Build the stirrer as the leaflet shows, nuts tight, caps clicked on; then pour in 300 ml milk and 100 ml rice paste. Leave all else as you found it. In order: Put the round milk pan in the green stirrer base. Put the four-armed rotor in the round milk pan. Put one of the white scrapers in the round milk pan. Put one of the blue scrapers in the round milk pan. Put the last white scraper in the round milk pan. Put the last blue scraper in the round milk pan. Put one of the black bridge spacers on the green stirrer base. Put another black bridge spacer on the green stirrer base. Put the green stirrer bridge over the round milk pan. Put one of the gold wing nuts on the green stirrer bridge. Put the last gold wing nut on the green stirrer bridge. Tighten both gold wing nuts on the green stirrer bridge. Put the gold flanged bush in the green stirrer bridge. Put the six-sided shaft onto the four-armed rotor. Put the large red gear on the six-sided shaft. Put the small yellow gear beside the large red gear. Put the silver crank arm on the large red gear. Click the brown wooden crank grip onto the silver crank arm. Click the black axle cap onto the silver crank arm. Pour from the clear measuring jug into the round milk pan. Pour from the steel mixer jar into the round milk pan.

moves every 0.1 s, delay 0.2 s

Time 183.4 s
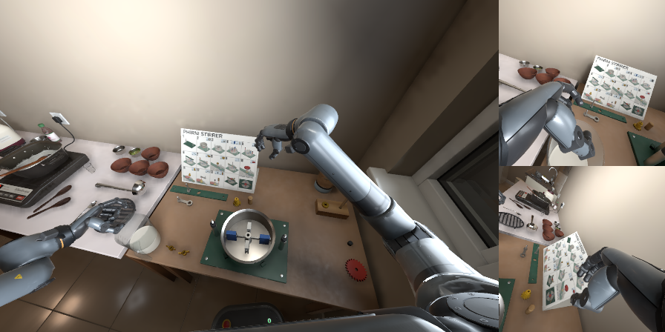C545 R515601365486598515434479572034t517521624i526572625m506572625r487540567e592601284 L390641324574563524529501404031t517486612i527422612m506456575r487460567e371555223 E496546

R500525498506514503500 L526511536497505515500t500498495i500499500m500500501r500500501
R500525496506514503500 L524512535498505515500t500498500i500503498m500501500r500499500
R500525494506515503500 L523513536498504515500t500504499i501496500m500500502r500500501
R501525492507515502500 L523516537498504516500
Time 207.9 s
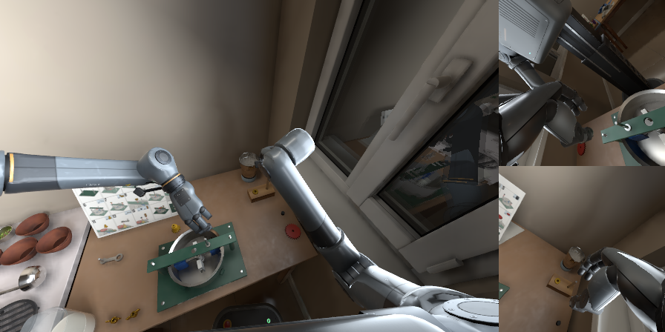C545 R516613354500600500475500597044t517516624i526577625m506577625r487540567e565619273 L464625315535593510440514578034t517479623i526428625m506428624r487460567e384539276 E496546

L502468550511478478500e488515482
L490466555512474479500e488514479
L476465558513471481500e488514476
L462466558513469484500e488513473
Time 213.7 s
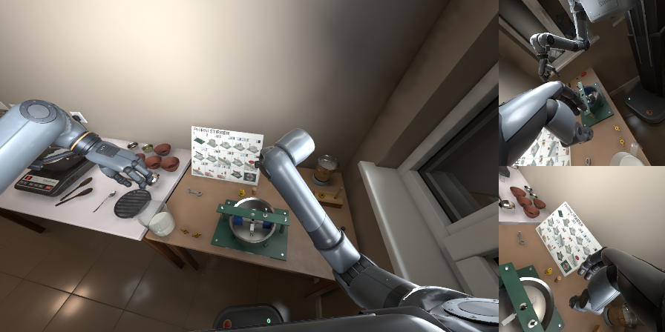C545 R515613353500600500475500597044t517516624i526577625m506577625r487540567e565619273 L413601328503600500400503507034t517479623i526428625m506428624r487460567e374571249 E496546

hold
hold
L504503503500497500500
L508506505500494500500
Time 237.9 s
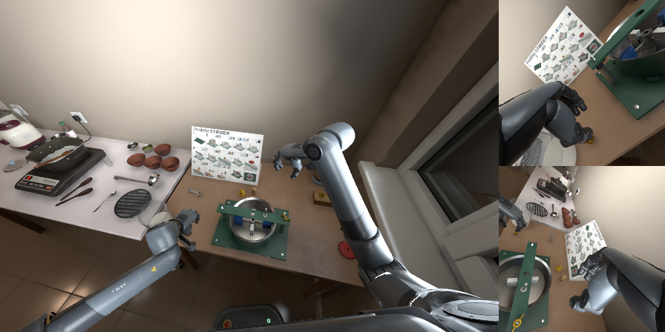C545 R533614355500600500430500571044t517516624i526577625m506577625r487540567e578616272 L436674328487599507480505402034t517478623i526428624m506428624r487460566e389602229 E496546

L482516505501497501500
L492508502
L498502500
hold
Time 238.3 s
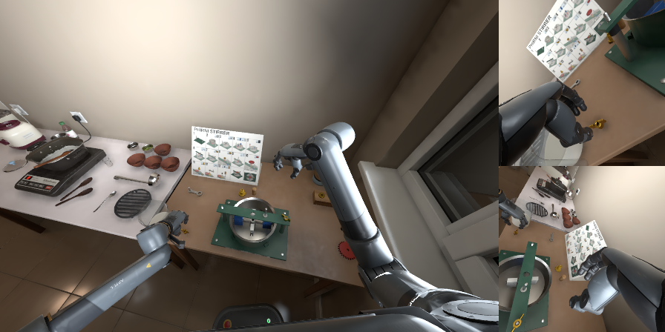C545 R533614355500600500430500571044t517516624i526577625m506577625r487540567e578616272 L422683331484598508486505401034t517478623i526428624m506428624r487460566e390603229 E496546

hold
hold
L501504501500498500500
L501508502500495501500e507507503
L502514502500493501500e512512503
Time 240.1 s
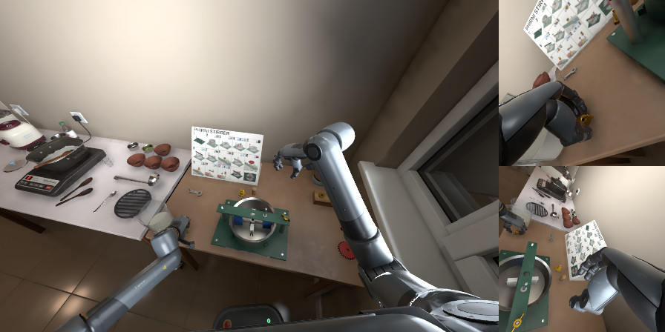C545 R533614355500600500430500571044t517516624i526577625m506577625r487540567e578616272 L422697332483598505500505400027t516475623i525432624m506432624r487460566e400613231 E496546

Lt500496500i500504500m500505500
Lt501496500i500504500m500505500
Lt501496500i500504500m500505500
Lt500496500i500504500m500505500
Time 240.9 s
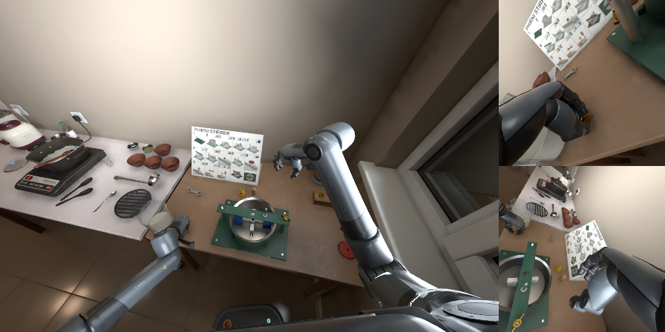C545 R533614355500600500430500571044t517516624i526577625m506577625r487540567e578616272 L422697333483598505500505400012t517469624i525440625m506441625r487460566e400613231 E496546

Lt501490498i500502499m500505498r500500497
hold
Lt500492498r500500497
Li500503499r500500497
Lr500500497
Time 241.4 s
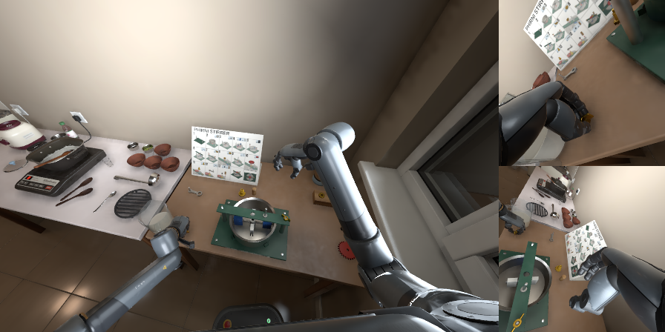C545 R533614355500600500430500571044t517516624i526577625m506577625r487540567e578616272 L422697332483598505500505400010t517467624i525440625m506442625r487460563e400613231 E496546

Lr500500497
hold
L500498500r500499497
L500494500
L503483501
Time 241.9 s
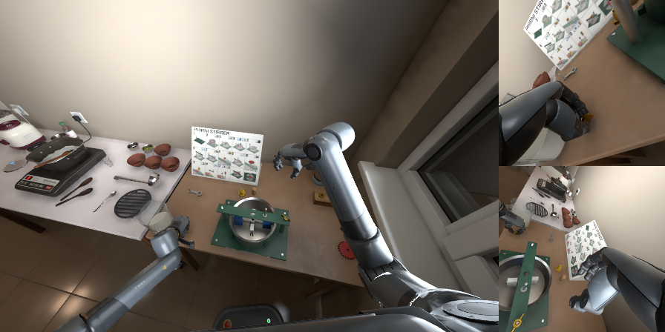C545 R533614355500600500430500571044t517516624i526577625m506577625r487540567e578616272 L422697332483598505500505400010t517467624i525440625m506442625r487460560e400612231 E496546

L508472503
L517462505
L524457507
L531456509499501501500r500499499e497498514
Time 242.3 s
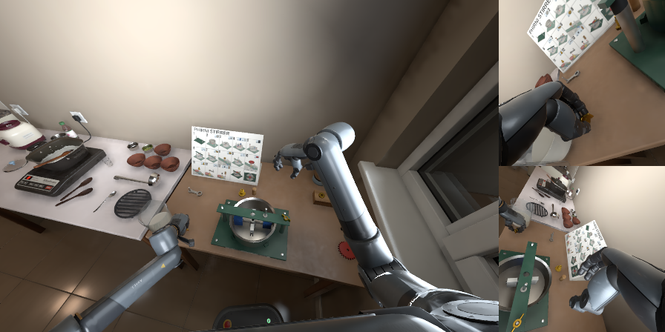C545 R533614355500600500430500571044t517516624i526577625m506577625r487540567e578616272 L424690333483598505500505400010t517467624i525440625m506442625r487459558e398611230 E496546

L536458510499502501500t500491498i500504499e501501519
L540461511500503500500t500490497m500505498r500499499e506504521
L542464512501504499500t500492498e510506523
L543466513501505499500t500494498i500503499m500504498
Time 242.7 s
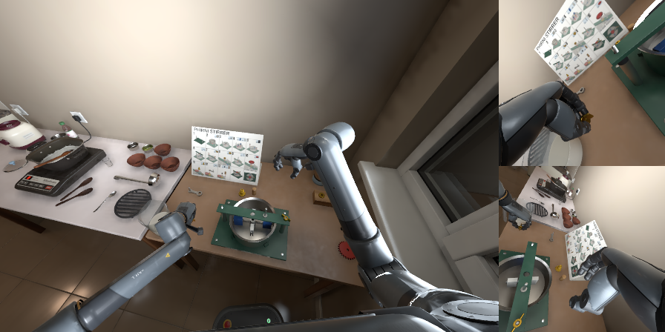C545 R533614355500600500430500571044t517516624i526577625m506577625r487540567e578616272 L438669337482598506498505400010t517467624i525440625m506442625r487458557e398610237 E496546

L544470513500506500500
L544478512500506500500r500500501
L541487512501505500500i500502499
L530497509501504499500
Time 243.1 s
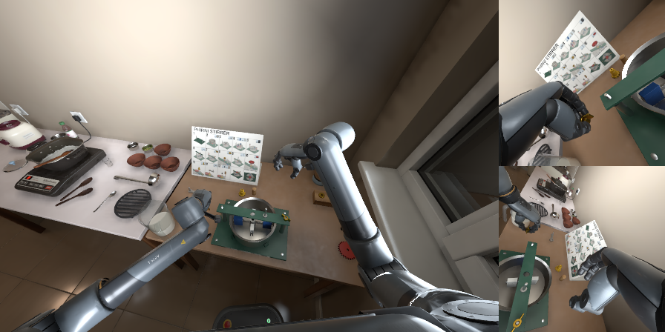C545 R533614355500600500430500571044t517516624i526577625m506577625r487540567e578616272 L457656343483598508491506401010t516468624i525441624m506442625r486457557e404614249 E496546

L519504505
L507505502
hold
hold
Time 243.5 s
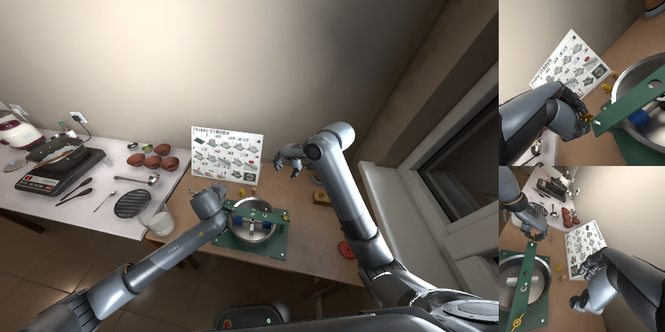C545 R533614355500600500430500571044t517516624i526577625m506577625r487540567e578616272 L469655347484598509486507401010t516468624i525440624m506442625r486457557e410616253 E496546

L500500500
hold
hold
L500502499501501500500
L499505498502501499500
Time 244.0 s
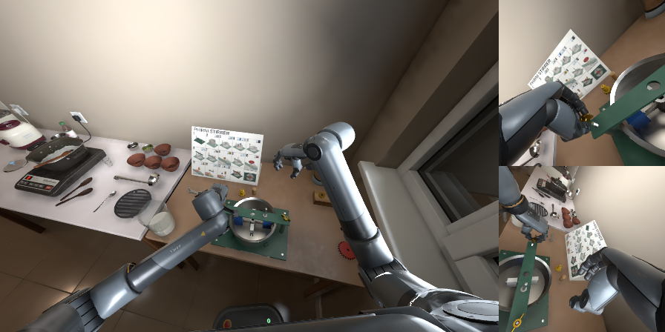C545 R533614355500600500430500571044t517516624i526577625m506577625r487540567e578616272 L469655347485598509486507401010t516468624i525440624m506442625r486457557e410616253 E496546

L499509498502500499500
L499510499502500498500e498500496
L500510499e498499497
L499508500
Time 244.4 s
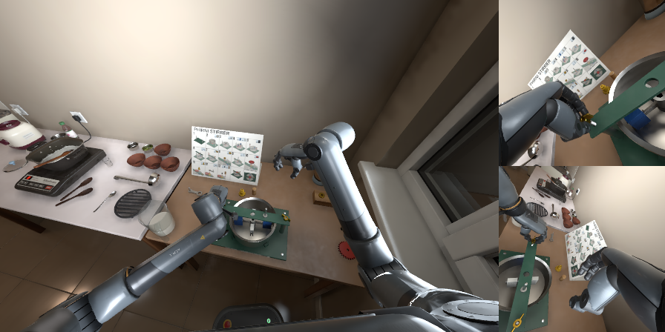C545 R533614355500600500430500571044t517516624i526577625m506577625r487540567e578616272 L469658346486598512485510402010t516468624i525440624m506442625r486457557e409616251 E496546

L500506500
hold
L500501499
hold
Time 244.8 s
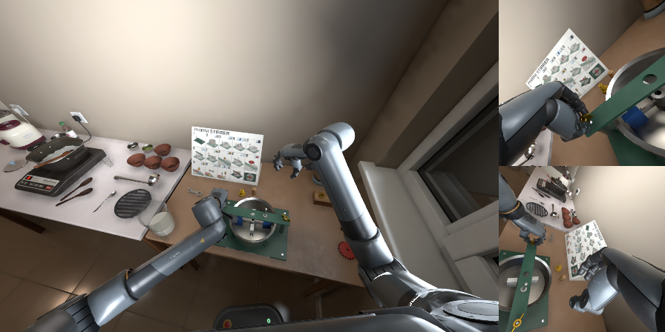C545 R533614355500600500430500571044t517516624i526577625m506577625r487540567e578616272 L468661346487598513485511402010t516468623i525440624m506442625r486457557e409616251 E496546

hold
L500502500
L500503500
L500503500
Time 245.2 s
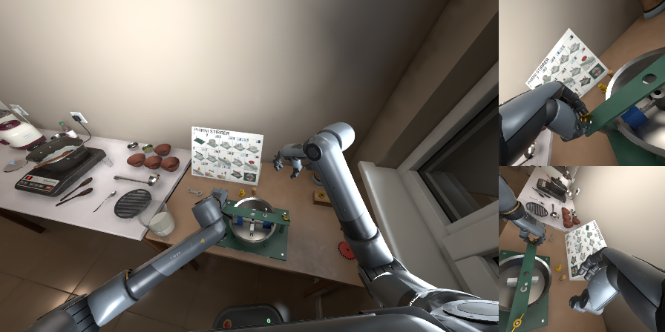C545 R533614355500600500430500571044t517516624i526577625m506577625r487540567e578616272 L468661346487598513485511402010t517467623i525440624m506442625r486457557e409616250 E496546

L500503499t500495499m500503499
Lt500499500i500501500m500501500
Lt500501500i500499500m500499500
Lt500502500i500499500
Lt500503500i500498500m500499500
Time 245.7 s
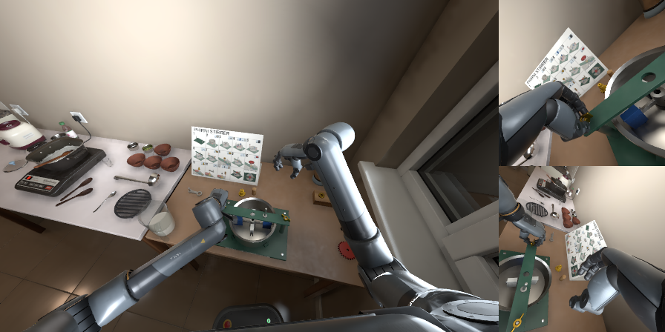C545 R533614355500600500430500571044t517516624i526577625m506577625r487540567e578616272 L469662346487598513485511402011t516467623i525439625m506441625r486457557e409616250 E496546

L500501500t500503500i500498500m500498500
L500500500500499500500t500506500i501494500m500493500r500501501
Lm500491499r500501505
L500499500500500500500m500494499r500501505
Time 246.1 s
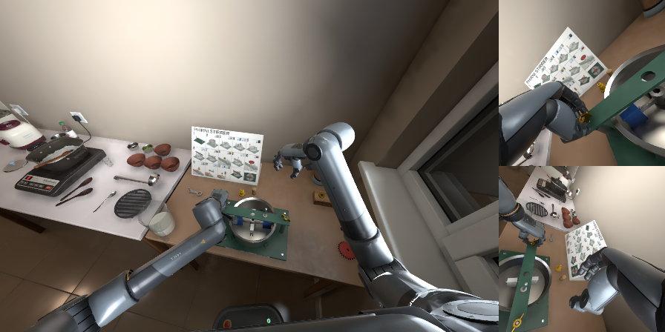C545 R533614355500600500430500571044t517516624i526577625m506577625r487540567e578616272 L468663346487598512486510402016t516470623i525437625m506438625r486457558e409616250 E496546

Lm500498500r500501506
Lr500501505
hold
L500500500
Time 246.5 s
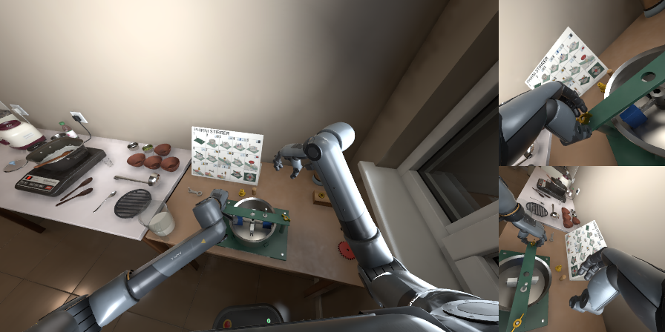C545 R533614355500600500430500571044t517516624i526577625m506577625r487540567e578616272 L469663346487598512486510402026t516474623i525432625m506431625r487459564e410616250 E496546

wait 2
Rt505502500i500504500m500501500
Rt530517498i502520499m500512502r500499506
Rt550539486i504541491m500533502r500507531
Rt548558469i506553479m500561487r497547552
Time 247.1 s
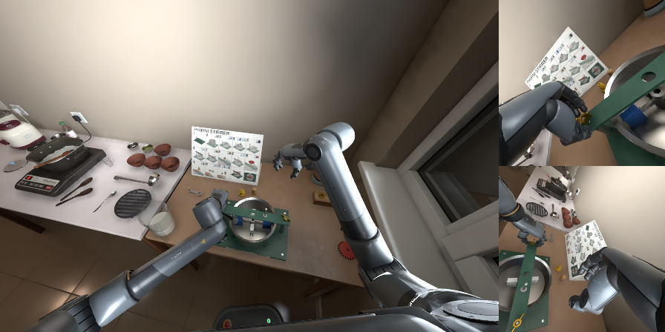C545 R533614355500600500430500571044t520517624i526579625m506577625r487540567e578616272 L469663346487598512486510402026t516475623i525432625m506431625r487460566e410616250 E496546

Rt519565456i505541477m500559477r492598527
Rt489554462i502521485m500535481r492590503
Rt483530479i501509492r495553482
Rt489510494i500500501m500501500
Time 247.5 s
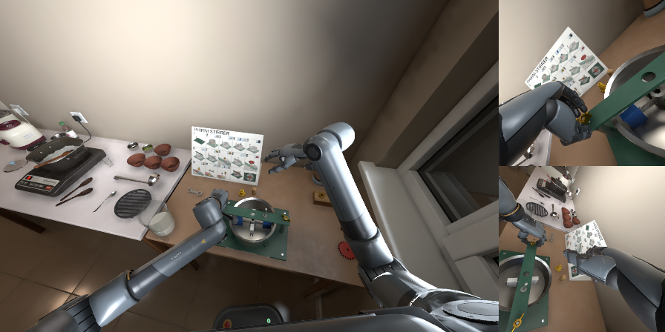C545 R533614355500600500430500571039t575583587i532635605m506642612r482609619e578616272 L469663346487598512486510402026t516475623i525432625m506431625r487460566e410616250 E496546

Rt497494506i497478517m500482511r501495504
Rt495479512i494445528m500430513r504458516
Rt485466512i492424520m500407485r508416498
Rt472457504i494435507m500425458r507415462
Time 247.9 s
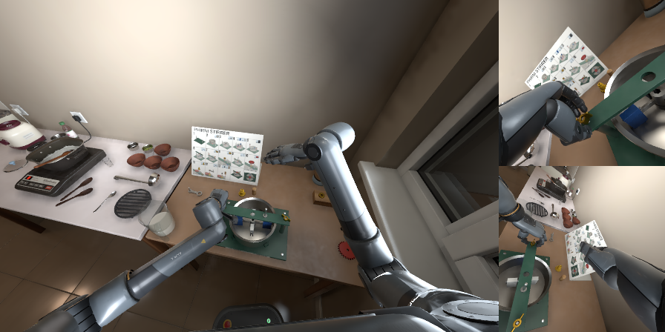C545 R533614355500600500430500571016t559598579i531626612m506635616r479633607e578616272 L469663346487598512486510402026t516475623i525432625m506431625r487460566e410616250 E496546

Rt470461495m500464458r504448452
Rt480477495m500491479
Rt489488494i500497498m500498493
Rt490493496i500504501m500499495r500499494
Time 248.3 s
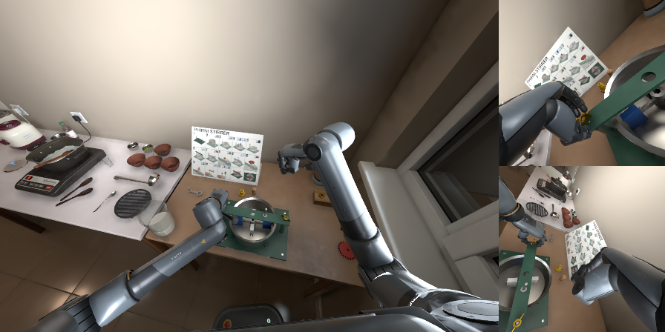C545 R533614355500600500430500571000t535553588i523545623m506545581r487541576e578616272 L469663346487598512486510402026t516475623i525432625m506431625r487460566e410616250 E496546

R497498501500502500500t491496493i500505502r500500495 L500496500
R492495503500504501500t491494496 L500489500
R483499505501508502500t492496494i501511505 L499483500501503498500
R472507507502514502500t492495494 L498479500501507496500
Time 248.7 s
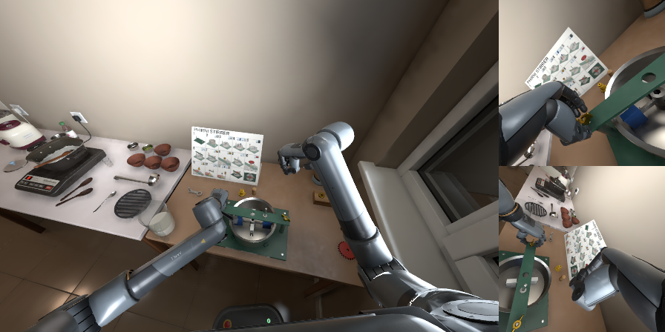C545 R532613355500600500431500573000t534548587i522534617m506544575r487540568e578616272 L469662346487598512486511402026t516475623i525432625m506431625r487460566e409616250 E496546

R471520503503517502500t493495496i501513506 L496480500502510493500
R479534494504518502500t493494494i501514507 L495485500502513491500
R494543483504519502500t493494496i501516508 L495491500501513492500
R509543474505520502500t494494494i501515507 L497496500501510494500
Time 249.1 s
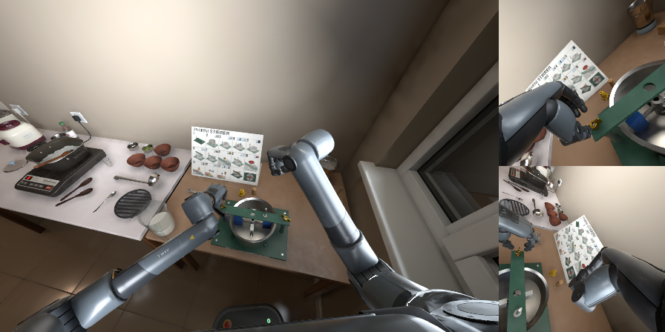C545 R522619357497600503448496585000t535546586i522531615m506544575r487540567e573618271 L468654346496599516476514404026t516475623i525432625m506432625r487460566e404613249 E496546

R521541469505520501500t494493495i501517508 L499499500501506496500
R527538467504519501500i501516508
R528535468504518501500t494493495i502519510
R529534470504518500500i501518509
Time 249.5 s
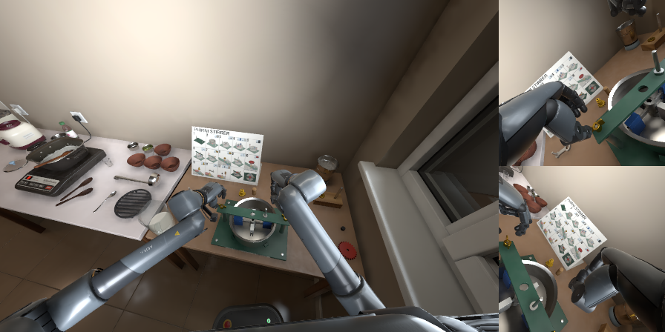C545 R526637346497599511475489596000t535545586i522528613m506544575r487540567e571625247 L467652347505598517464518408026t516475623i525432625m506432625r487460566e397608248 E496546

R524529476503515500500t495494495i501519509
R517522483502511500500t498498498
R510513491501507500500t498499498i500504502
Rt497500498i500501501
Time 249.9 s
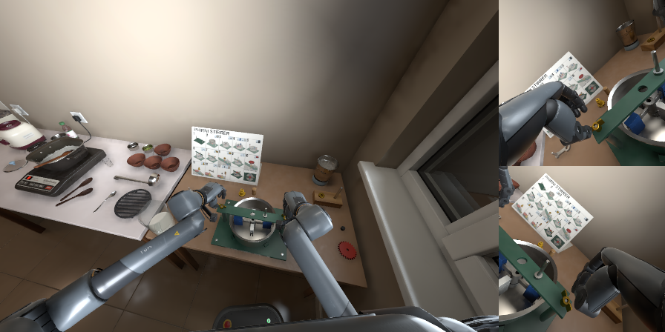C545 R537650335499599517498483599000t530541582i524547622m506544575r487540567e570623222 L467652347506598517465518408026t516475623i525432625m506432625r487460566e397608248 E496546

Rt497501498i500501501
Ri500498500
R500500500t498502499
hold
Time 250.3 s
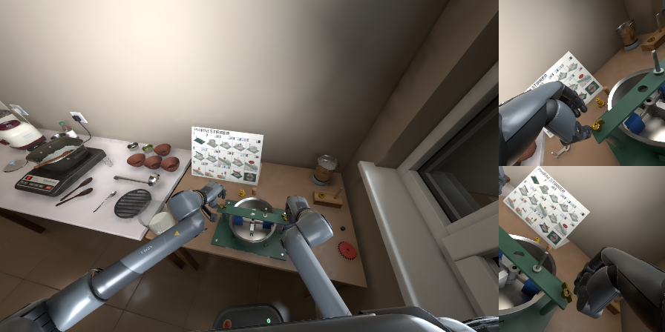C545 R539652333500599517502483598000t526541581i524550624m506544575r487540567e568622217 L467652347506598517465518408026t516475623i525432625m506432625r487460566e397608248 E496546

Ri500498499
Rt499501499
Ri500498500
Ri500498500 Lt505498500i500496501
Rt499501500 Lt529485498i502478500m500488503r500501507
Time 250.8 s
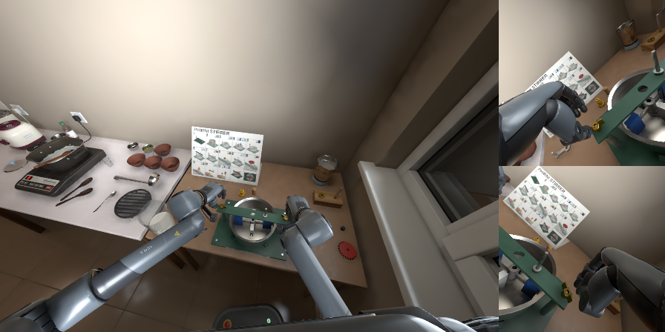C545 R539653333500599517502483599000t524543581i523547623m506544575r487540567e568622218 L467652347506598517465518408026t516475623i525432625m506432625r487460566e397608248 E496546

Ri500501500 Lt547466486i505451491m500458502r500492533
Lt546449469i506441480m500431487r497451552
Lt521442457i505453477m500434477r492407531
Lt496453464i503473480m500461479r491406496
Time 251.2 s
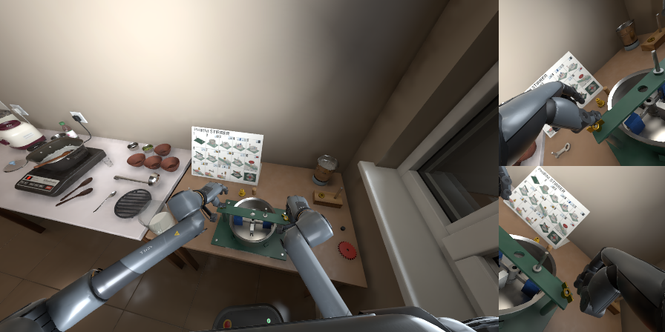C545 R539653333500599517502483599000t523543581i523547624m506544575r487540567e568622218 L467652347506598517465518408037t555454618i529397622m506404629r487459588e397608248 E496546

Ri500501501 Lt486472480i501488489r494441477
Lt493492496i500499499m500499499
Ri500501500 Lt495506505i497522518m500520512r500504503
Ri500499500 Lt493521511i494554529m500567516r505549522
